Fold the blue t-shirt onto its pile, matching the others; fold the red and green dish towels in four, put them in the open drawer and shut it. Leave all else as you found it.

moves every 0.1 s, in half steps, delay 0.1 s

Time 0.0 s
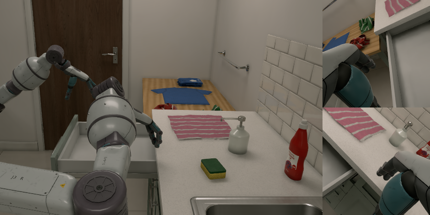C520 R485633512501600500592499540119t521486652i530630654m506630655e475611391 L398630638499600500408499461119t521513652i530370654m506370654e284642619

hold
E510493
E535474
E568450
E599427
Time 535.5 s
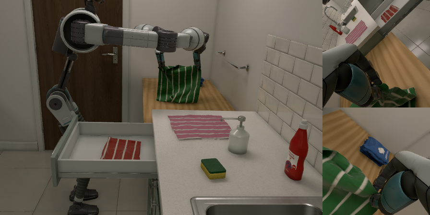C520 R570612803515599500495501600000t523550652i530570654m506570653e510555681 L504614799519598500494501600000t522449651i529430654m506433653e411573898

R507450508500498496500 L502450506500500496500
R507450508500500496500 L502450506500500494500e496476506
R505450508500500496500 L502452506500500494500
R505448508500500494500e500468506 L502450506500500494500
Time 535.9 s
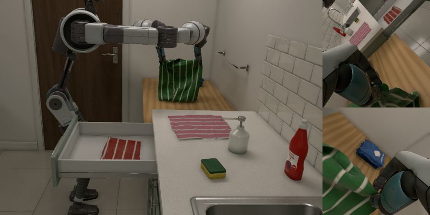C520 R571601805517598500494501600000t523550652i530570654m506570653e510549682 L504603801523597500494501600000t522449651i529430654m506433653e411569899

R505448508500500494500e498466506 L503448508500500496500
R503448508500500494500e498468506 L503448510500500494500
R503446508502500496500e498470506 L503448510500500494500
R503450508502500496500 L501450508502500494500
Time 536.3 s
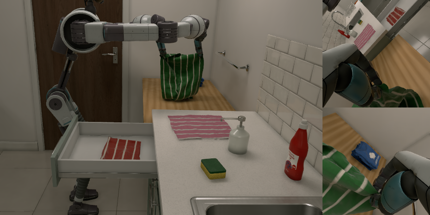C520 R572590807522598500494501600000t523550652i530570654m506570653e510543683 L505592802527596500494502600000t522449651i529430654m506433653e411564900

R505446510500500494500 L503448510502500494500
R505448510500500494500 L503448510500500494500
R505446510500500494500 L503450510500500496500
R503448510500500494500e497468512 L503448508500500494500
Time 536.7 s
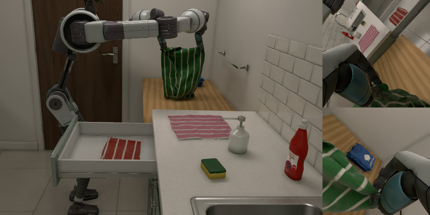C520 R573579808525597500494501600000t523550652i530570654m506570653e510537685 L506581804531595500494502600000t521449651i529430654m506433653e410561900

R503448510500500494500e495468510 L503448508500500494500
R503448508e495470510 L503448508502500494500
R503448508500500496500e495472512 L503446508502500494500e502476500
R505448508500500494500e495472512 L503448508500500494500e500476500
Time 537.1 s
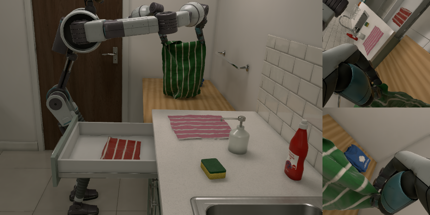C520 R574568810529596500494502600000t523550652i530570654m506570653e509531688 L507570806535594500494502600000t521449651i529430654m506433653e411557900

R505446510502500494500e495472512 L503448510500500494500
R503450510500500494500 L503450510500500494500
R503448508500500494500 L503450508
R502464506 L500466506500500496500
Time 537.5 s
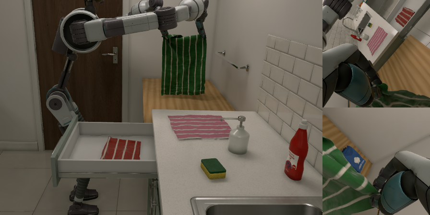C520 R575557812533595500494502600000t523550652i530570654m506570653e508525691 L507559808539592500494502600000t521449651i529430654m506433653e411553901

L500490502
hold
L502500500
hold
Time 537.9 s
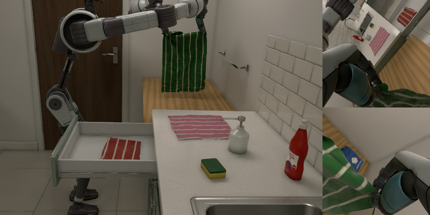C520 R575552813534594500494502600000t523550652i530570654m506570653e507523692 L508555809541591500494502600000t521449651i529430654m506433653e412552900

hold
hold
L498498498
hold
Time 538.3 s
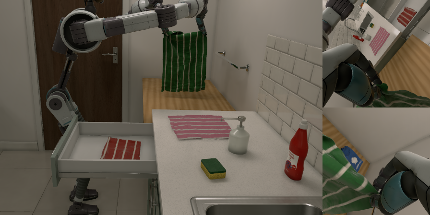C520 R575552813534594500494502600000t523550652i530570654m506570653e507523692 L508554809541591500494502600000t521449651i529430654m506433653e412552900

hold
hold
hold
hold
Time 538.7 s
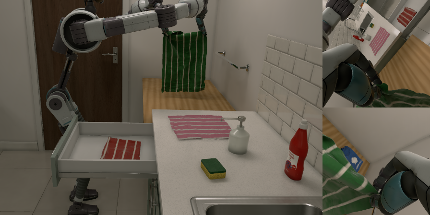C520 R576552813534594500494502600000t523550652i530570654m506570653e507523692 L508554809541591500494502600000t521449651i529430654m506433653e412552900

hold
hold
hold
hold
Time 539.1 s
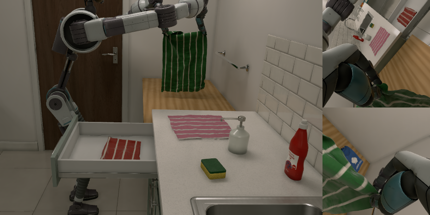C520 R575552813534594500494502600000t523550652i530570654m506570653e507523692 L507554809541591500494502600000t521449651i529430654m506433653e412552900

hold
hold
hold
hold
